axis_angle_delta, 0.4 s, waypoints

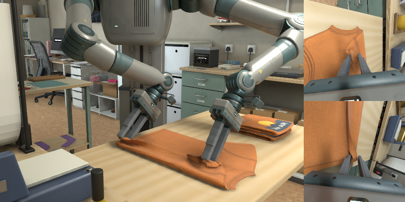R 424 43 31, 61 -42 -67, 56 -37 74, 29. L 545 329 29, 51 -34 -79, 66 -44 61, 30. Base. Camera 1364 300 388, -96 -16 -23, -17 99 0

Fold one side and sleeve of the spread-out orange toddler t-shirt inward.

right position: -1.4 0.9 1.6; rotation: -0.21 0.92 -0.34 0.2; gripper: 3.3
left position: -1.2 0.7 1.8; rotation: 0.76 0.61 -0.20 0.2; gripper: 3.3
base: 0.0 0.0 0.0
